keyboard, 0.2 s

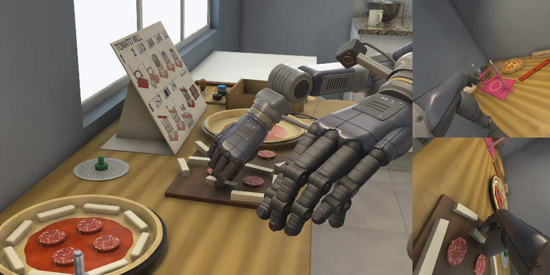R 44 435 920, -36 90 24, -55 0 -83, 14, tips 15 26 124, 15 66 125, 6 44 75, -10 40 66, -21 39 59. L 102 237 430, -37 91 -17, 69 39 61, 96, tips 15 12 123, 21 -106 124, 4 -106 125, -13 -107 122, -28 -104 102. Base. Camera 1322, 1 35 94, 100 -2 0

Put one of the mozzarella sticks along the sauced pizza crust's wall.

R> x7 thumb 0 2 0 index 0 -3 0
